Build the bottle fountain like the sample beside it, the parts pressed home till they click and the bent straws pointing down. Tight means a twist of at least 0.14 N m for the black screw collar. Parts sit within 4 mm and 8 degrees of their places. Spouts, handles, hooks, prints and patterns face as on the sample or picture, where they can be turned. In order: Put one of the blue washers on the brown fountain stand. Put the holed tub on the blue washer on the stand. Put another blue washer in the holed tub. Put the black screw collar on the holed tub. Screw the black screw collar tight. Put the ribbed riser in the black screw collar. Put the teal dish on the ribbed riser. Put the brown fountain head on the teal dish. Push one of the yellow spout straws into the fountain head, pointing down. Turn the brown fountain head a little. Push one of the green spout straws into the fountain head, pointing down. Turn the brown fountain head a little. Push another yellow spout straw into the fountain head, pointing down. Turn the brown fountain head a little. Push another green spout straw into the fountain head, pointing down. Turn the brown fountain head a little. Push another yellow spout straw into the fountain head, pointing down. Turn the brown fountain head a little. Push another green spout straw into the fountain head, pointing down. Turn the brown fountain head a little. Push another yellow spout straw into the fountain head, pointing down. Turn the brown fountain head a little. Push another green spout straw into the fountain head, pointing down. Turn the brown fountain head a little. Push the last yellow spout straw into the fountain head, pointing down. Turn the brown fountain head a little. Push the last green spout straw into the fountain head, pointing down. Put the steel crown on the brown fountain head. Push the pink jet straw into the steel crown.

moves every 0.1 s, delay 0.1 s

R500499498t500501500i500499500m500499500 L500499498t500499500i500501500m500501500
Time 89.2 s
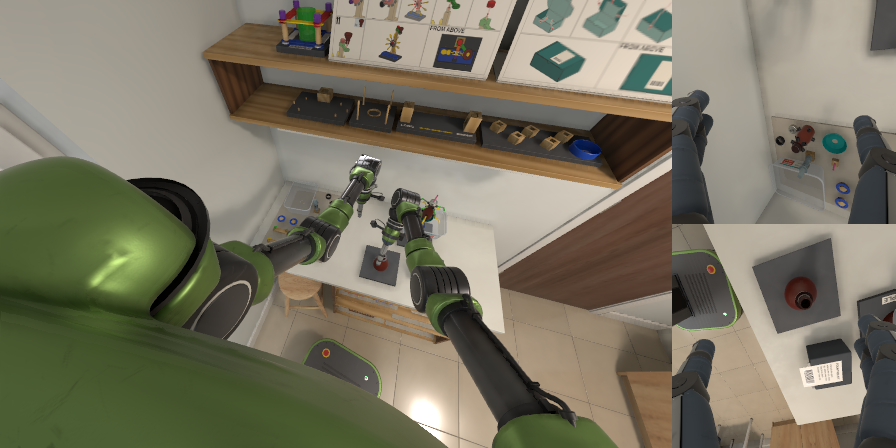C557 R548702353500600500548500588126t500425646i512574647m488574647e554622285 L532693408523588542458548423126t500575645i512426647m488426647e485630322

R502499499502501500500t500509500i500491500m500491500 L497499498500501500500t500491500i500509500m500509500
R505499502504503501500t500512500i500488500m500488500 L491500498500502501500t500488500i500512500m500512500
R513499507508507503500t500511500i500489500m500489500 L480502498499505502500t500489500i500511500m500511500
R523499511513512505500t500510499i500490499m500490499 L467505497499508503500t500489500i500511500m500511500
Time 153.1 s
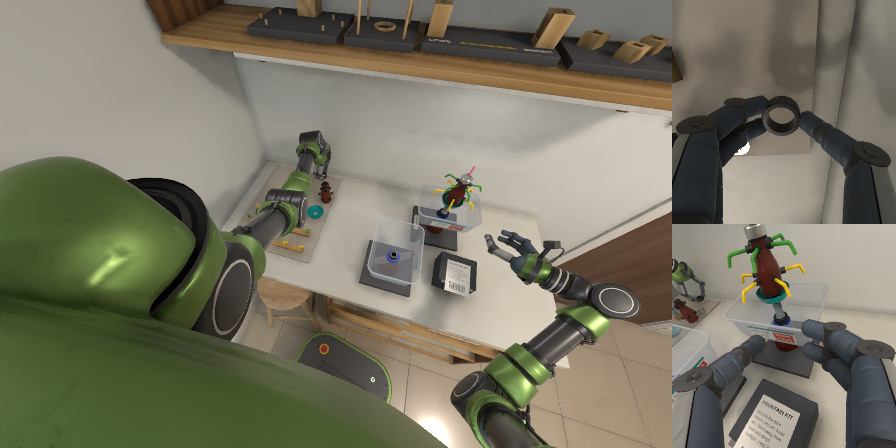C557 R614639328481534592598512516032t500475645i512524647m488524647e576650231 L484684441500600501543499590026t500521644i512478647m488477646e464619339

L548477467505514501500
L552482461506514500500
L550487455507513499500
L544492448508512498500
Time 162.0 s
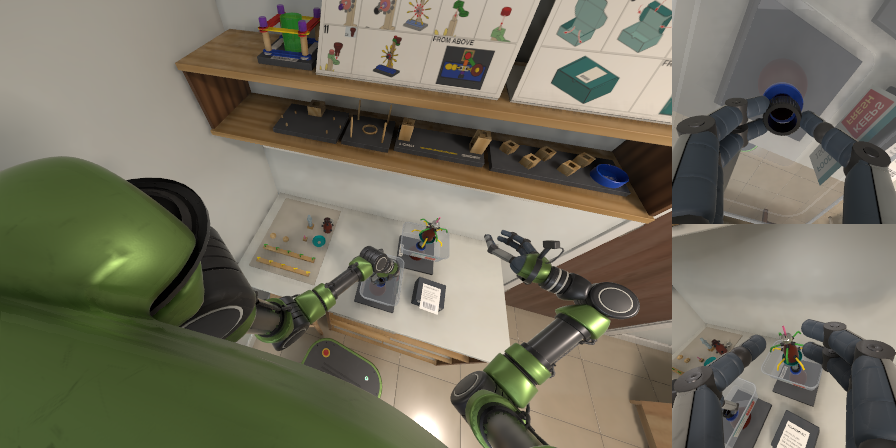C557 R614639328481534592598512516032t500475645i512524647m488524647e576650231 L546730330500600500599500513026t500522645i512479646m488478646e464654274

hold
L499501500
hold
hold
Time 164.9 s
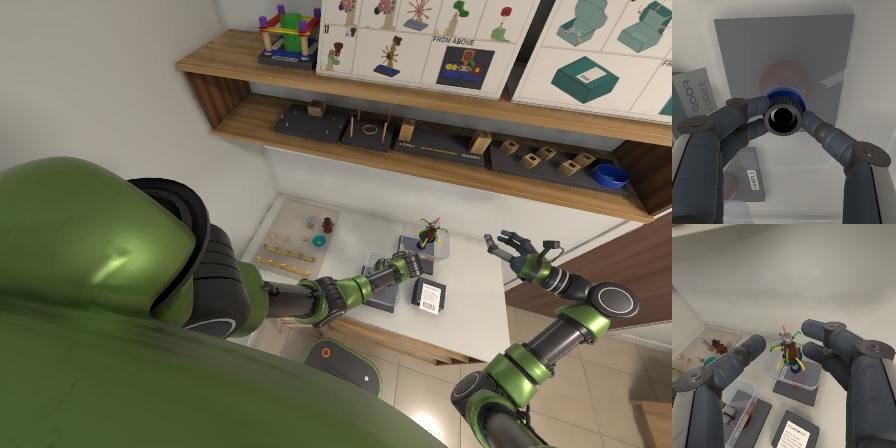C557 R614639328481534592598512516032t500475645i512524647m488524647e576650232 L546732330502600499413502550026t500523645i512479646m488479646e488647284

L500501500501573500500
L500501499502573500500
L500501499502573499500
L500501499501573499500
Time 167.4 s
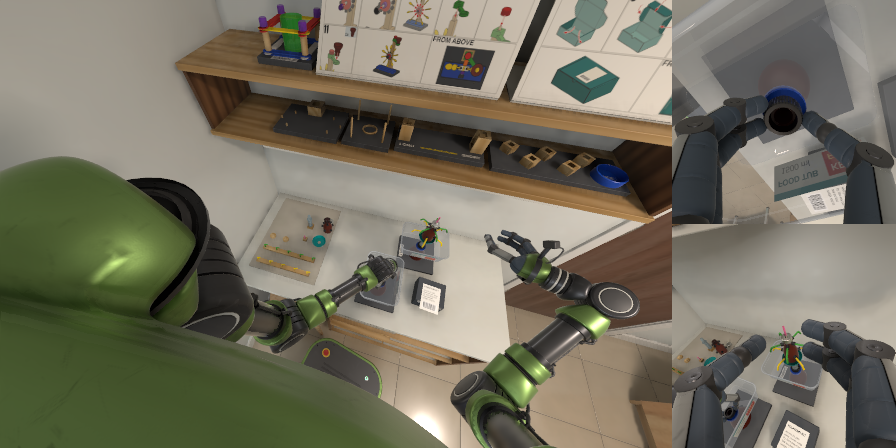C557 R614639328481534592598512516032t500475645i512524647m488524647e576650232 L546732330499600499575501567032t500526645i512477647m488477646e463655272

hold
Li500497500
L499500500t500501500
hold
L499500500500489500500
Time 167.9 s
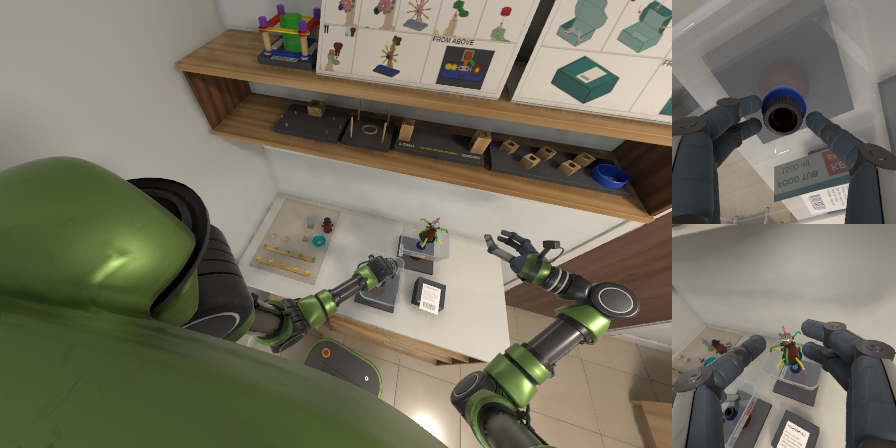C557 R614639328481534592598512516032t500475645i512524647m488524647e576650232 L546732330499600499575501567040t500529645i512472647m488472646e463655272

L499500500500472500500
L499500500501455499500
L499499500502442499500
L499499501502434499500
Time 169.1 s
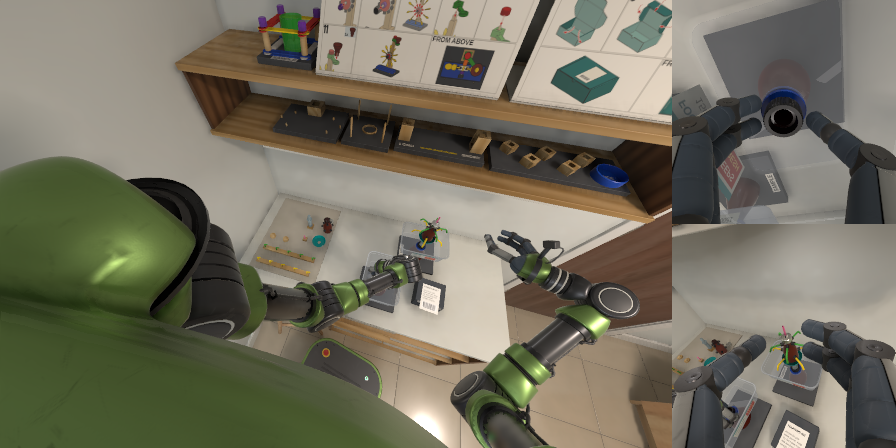C557 R614639328481534592598512516032t500475645i512524647m488524647e575650231 L546733330501600501413501549040t500529645i512472647m488472646e486648283

L498498499499428501500
L498498499500429501500
L498498499500429500500
L498499498499429500500
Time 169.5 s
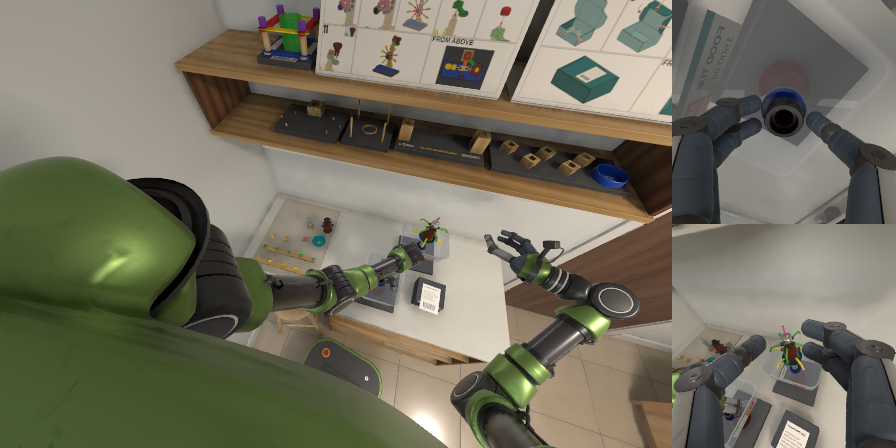C557 R614639328481534592598512516032t500475645i512524647m488524647e575650231 L545733330501600501404501471040t500529645i512472647m488472646e494643291

L498499499499428500500
L499499499499428500500
L499499499499428500500
L499499499499428499500
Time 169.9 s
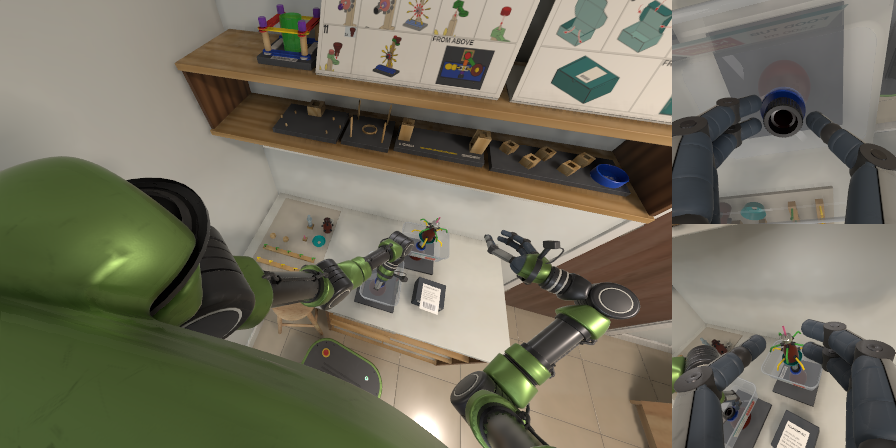C557 R614639328481534592598512516032t500475645i512524647m488524647e575650231 L546733330500600501454501411040t500529645i512472647m488472646e492642295

L499499498499428499500
L499499499499428499500
L499499499499428499500
L499499499499428499500
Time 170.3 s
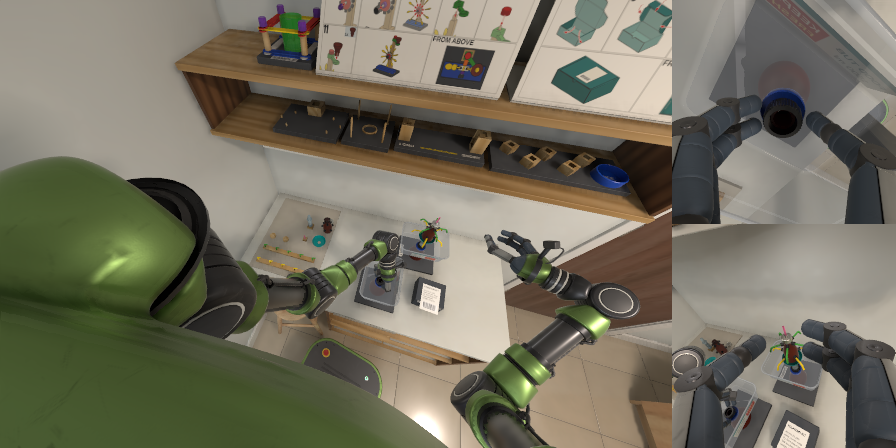C557 R614639328481534592598512516032t500475645i512524647m488524647e575650231 L546733330500600501532501405040t500529645i512472647m488472646e482648291

L500499499499429499500
L500499499500429499500
L499499499500429499500
L499499500500429499500
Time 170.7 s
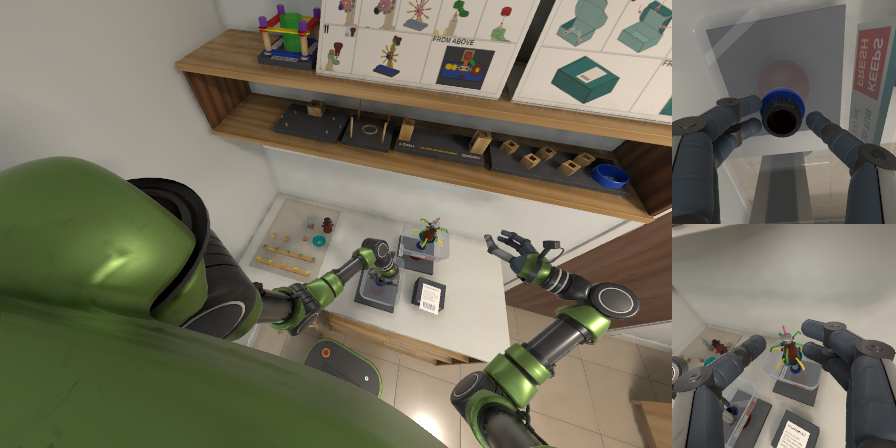C557 R614639328481534592598512516032t500475645i512524647m488524647e576650231 L546733330499600500591501458040t500529645i512472647m488472646e471652282

L499498500501434498500
L500498500501439498500
L501498500501452498500t500495500i500505500m500504500
L502499500501470498500
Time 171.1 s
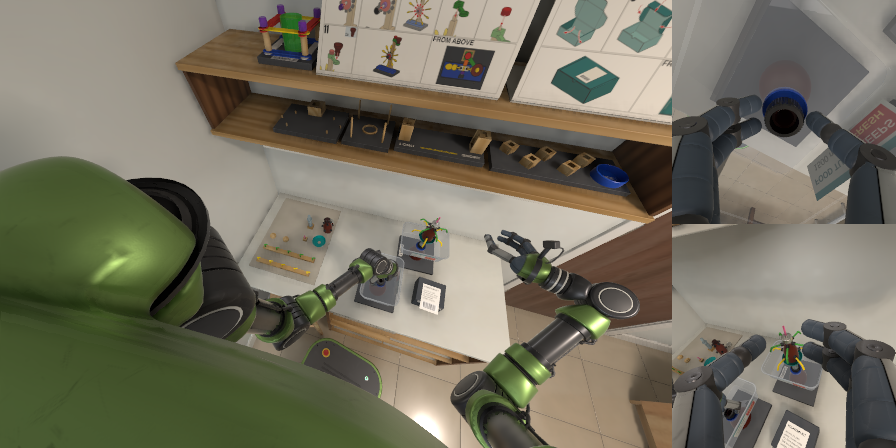C557 R614639328481534592598512516032t500475645i512524647m488524647e576650232 L546733330499600500596501529040t500529645i512472647m488472646e464654274

Li500505500
Lt500495500i500505500m500504500
Lt500495500i500501500m500504500
Lm500499500
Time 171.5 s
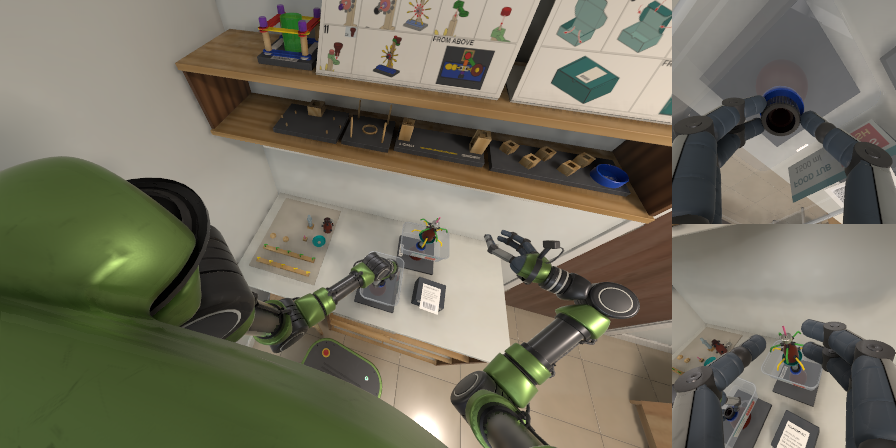C557 R614639328481534592598512516032t500475645i512524647m488524647e576650232 L546732330500600500589500547030t500523645i512476647m488476646e463655273

Lt500497499i500504499m500502500
Lt500491496i500510497m500508498
Lt500484493i500516495m500514496
Lt500482493i500517495m500515495
L499499499500509500500
L498499499500525501500t500486495i500514496m500512497
L499499498500541500500t500489497i500511497m500509498
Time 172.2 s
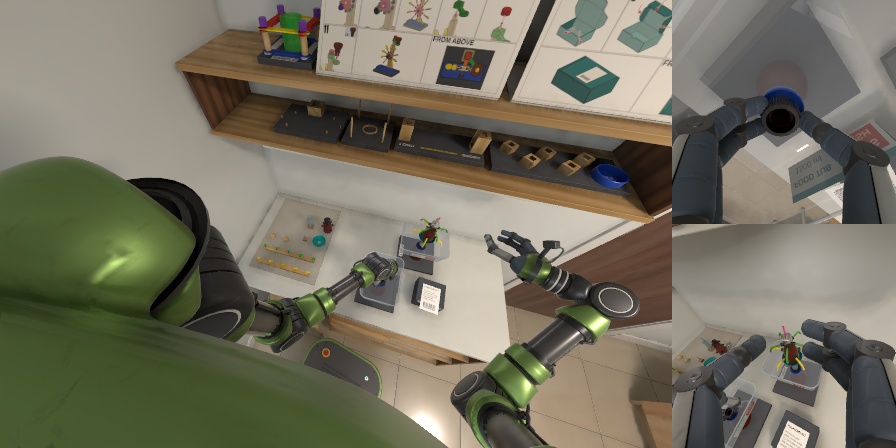C557 R614639328481534592598512516032t500475645i512524647m488524647e576650231 L546733330500600500589500545026t500521644i512478646m488478646e463655273

L499499498500555500500t500487496i500512497m500510498
L499499498500564499500t500485495i500513496m500511497
L499499498500570499500t500483493i500514495m500512496
L499499498499572499500t500482493i500514495m500513496
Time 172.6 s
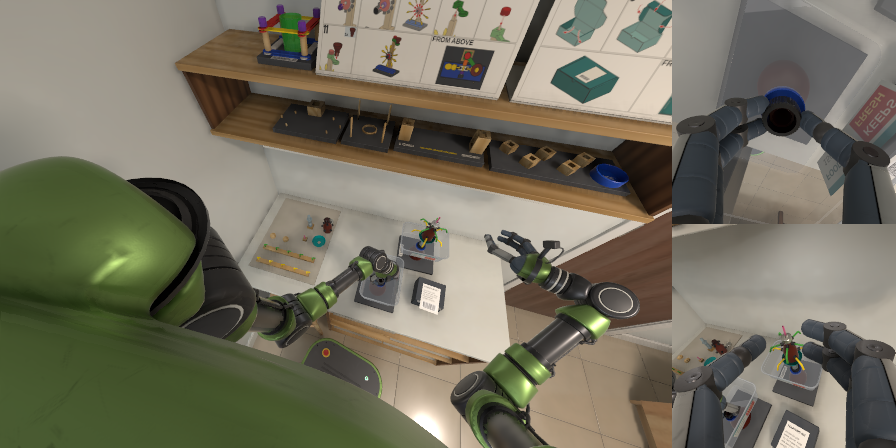C557 R614639328481534592598512516032t500475645i512524647m488524647e575650232 L546733330499600501600501494026t500522645i512478647m488478646e466654276

L499499499499572499500
L498499499499572500500
L498499499499572500500
L498499499499572501500
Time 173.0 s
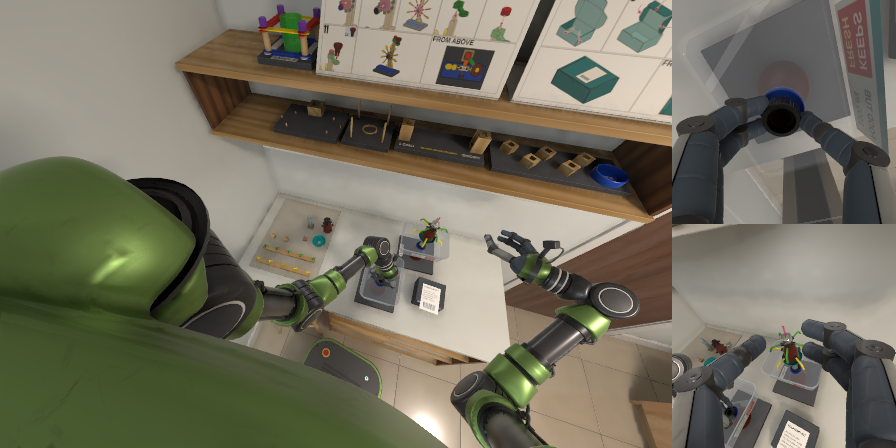C557 R614639328481534592598512516032t500475645i512524647m488524647e576650231 L546733330500600502565501424026t500521645i512478646m488478646e474651285

L498499499499572501500
L498499500499572501500
L498499500499572501500
L498499500500572501500
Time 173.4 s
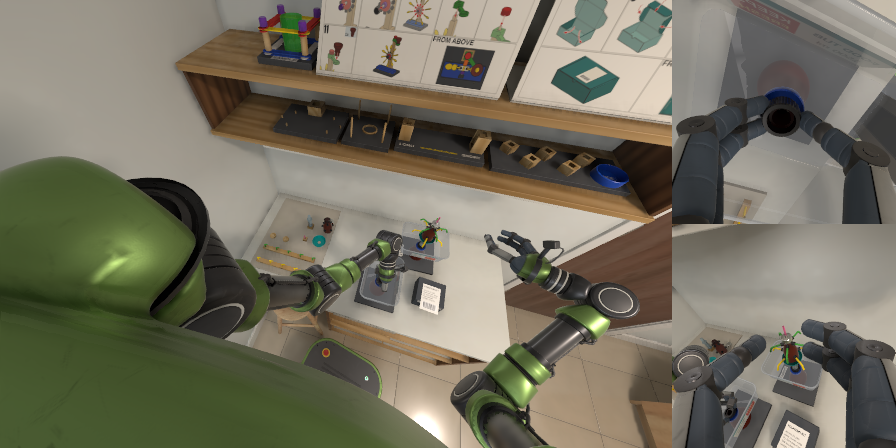C557 R614639328481534592598512516032t500475645i512524647m488524647e576650231 L546733329501600501490501400026t500521645i512478646m488478646e486646294

L498499500500572501500
L498499500500573502500
L499499501501573502500
L499499501501573501500
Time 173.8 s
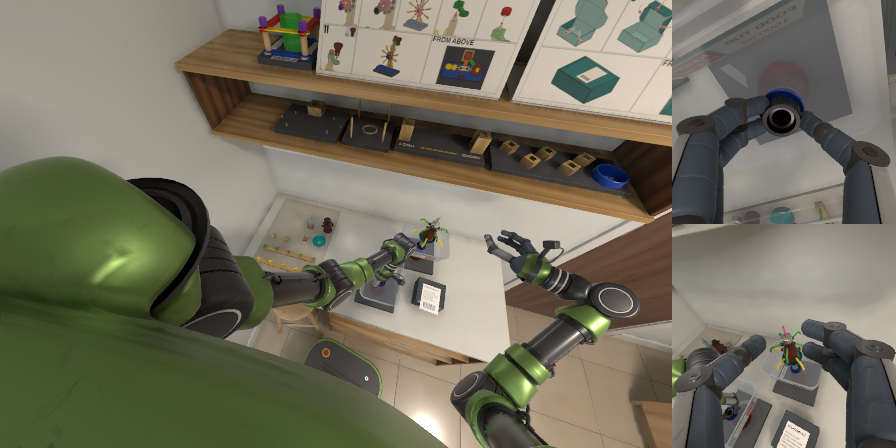C557 R614639328481534592598512516032t500475645i512524647m488524647e576650231 L545733330502600500422501438026t500521645i512478646m488478646e494642294

L499499501501572501500
L499499501501572501500
L500499501502573501500
L500499501502573501500
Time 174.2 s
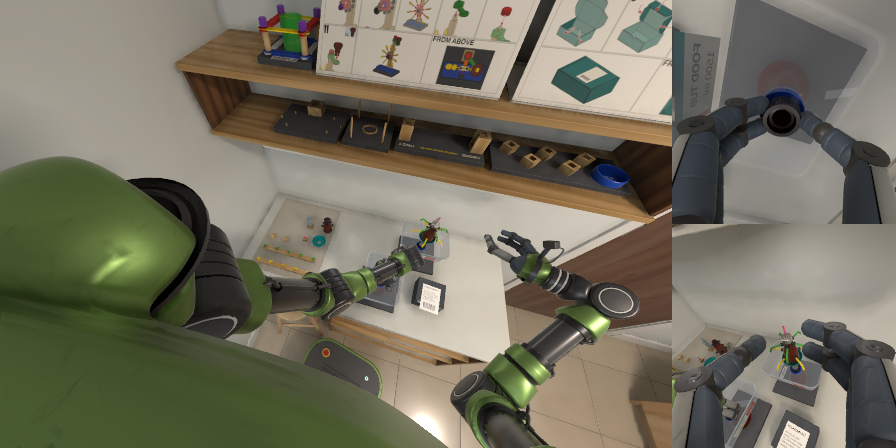C557 R614639328481534592598512516032t500475645i512524647m488524647e576650231 L545733330501600499401501513026t500521645i512478646m488478646e492644288

L500499501502573500500
L500499500502573500500
L500499500502573500500
L501499500502573500500
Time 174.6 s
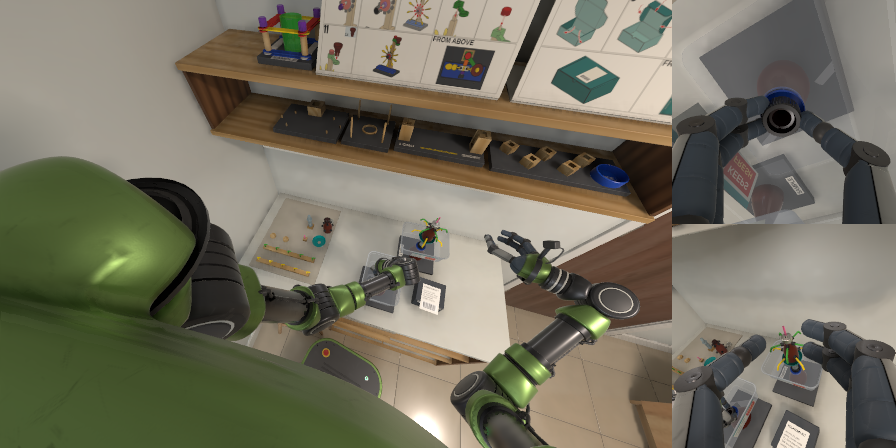C557 R614639328481534592598512516032t500475645i512524647m488524647e576650231 L545733330500600499441501581026t500521645i512479646m488478646e482650280

L501499499501573499500
L501499499501572499500
L500499499501568499500
L500499499502562498500
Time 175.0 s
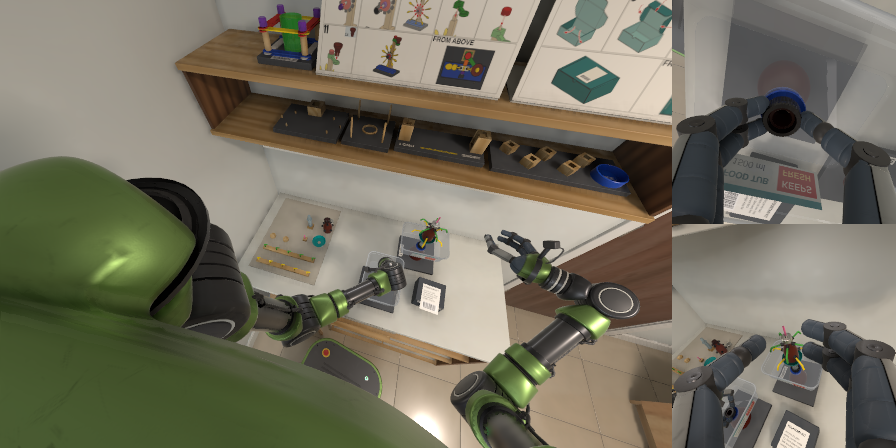C557 R614639328481534592598512516032t500475645i512524647m488524647e576650231 L546733330499600498518502598026t500521645i512479646m488479646e470654274

L500499499502552498500
L500499499502534498500
hold
hold
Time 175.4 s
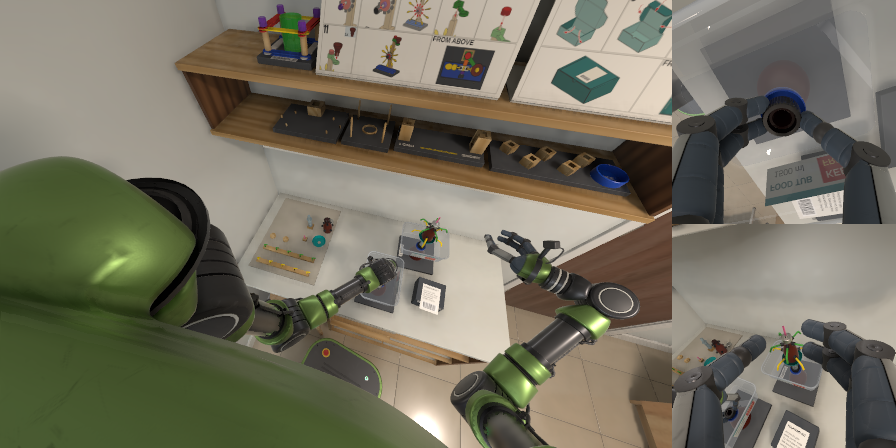C557 R614639328481534592598512516032t500475645i512524647m488524647e576650231 L546733330499600500571501571026t500521645i512479646m488479646e464655272

L500499500500502499500t500486496i500511497m500510497
Lt500488496i500509497m500509497
hold
Lt500489497i500508498m500508498
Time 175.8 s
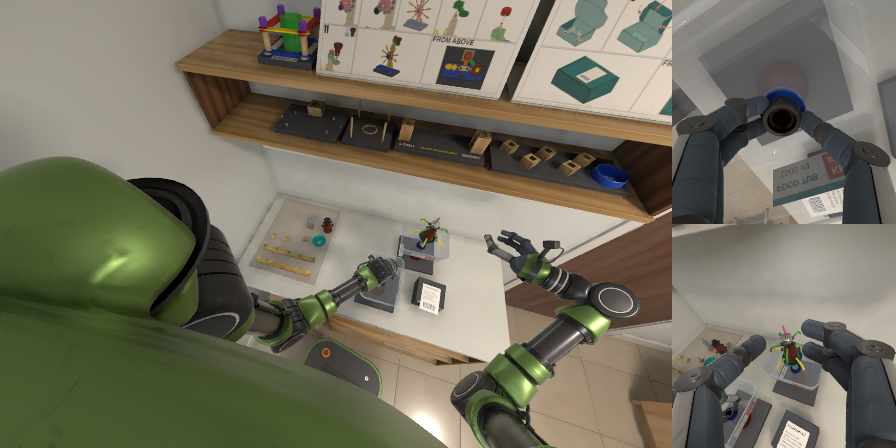C557 R614639328481534592598512516032t500475645i512524647m488524647e576650231 L546733330500600500575500566026t500521645i512478646m488478646e463655272

Lt500496499i500504499m500503499
Lt500501500i500500501m500499500
Lt500502500i500499500m500499500
Lt500503500i500498500m500498500
Lt500504500i500496499m500497500
Lt500505500i500495499m500495500
hold
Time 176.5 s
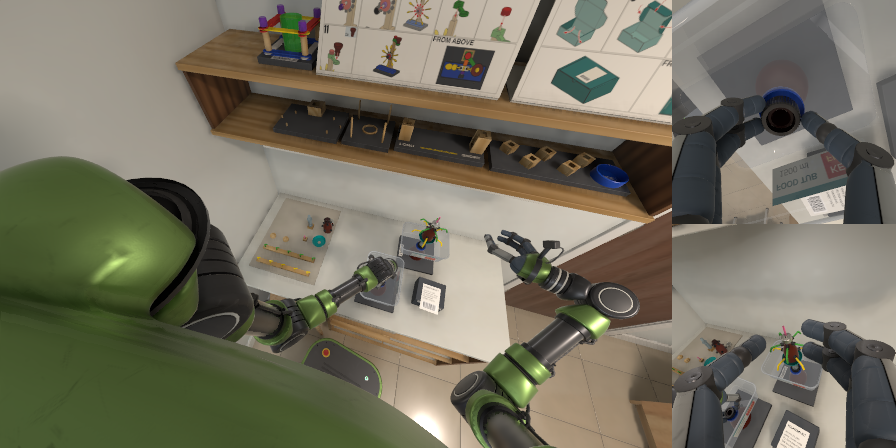C557 R614639328481534592598512516032t500475645i512524647m488524647e576650232 L546733331500600500575500566034t500526645i512474647m488475647e463655273

Lt500503500i500498500
Lm500499500
L498499499500499500500
L498499499500486500500
L498500499500469500500
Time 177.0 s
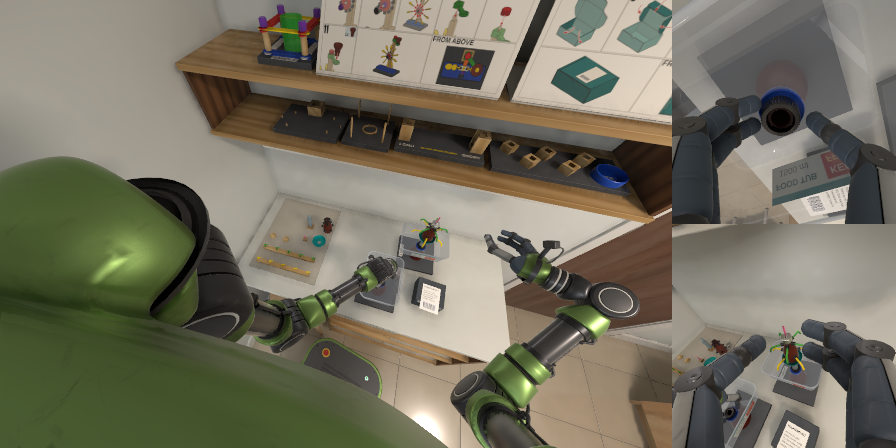C557 R614639328481534592598512516032t500475645i512524647m488524647e576650232 L546733330500600500574500567041t500529645i512471646m488471647e463655273

L498500500500454500500
L499499501500443500500
L499498501501436499500
L499499501501432499500
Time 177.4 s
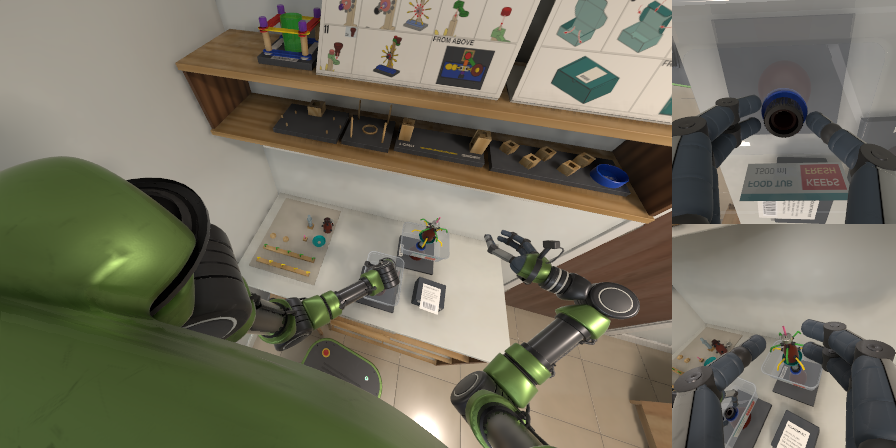C557 R614639328481534592598512516032t500475645i512524647m488524647e576650232 L546733330499600499533501594041t500529645i512471646m488471647e466654273

L499499501502431500500
L499498500501431500500
L499498500501431500500
L498498499501431500500
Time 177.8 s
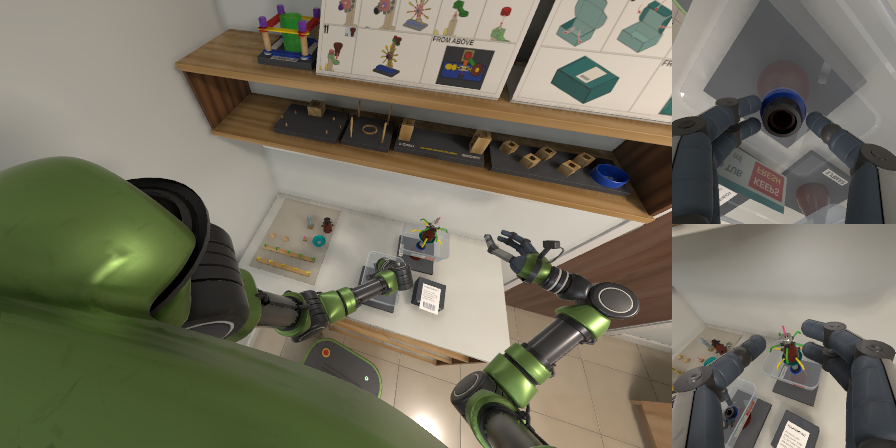C557 R614639328481534592598512516032t500475645i512524647m488524647e576650232 L546733330501600500458501591041t500529645i512471646m488471647e477652278

L498499499500431501500
L498499499499431501500
L498498499499431501500
L498498499499431501500
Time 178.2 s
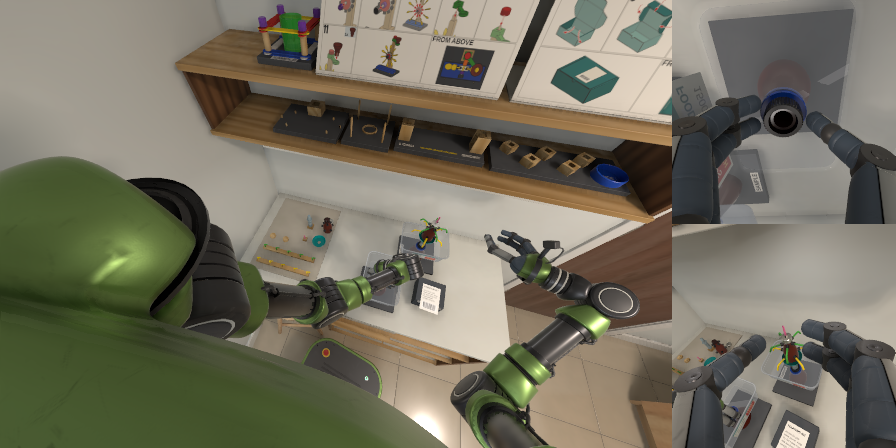C557 R614639328481534592598512516032t500475645i512524647m488524647e575650231 L545733330501600500406501535041t500529645i512471646m488471647e489647285

L498498499500431501500
L498499499500432500500
L498499499500432500500
L499499499499431500500
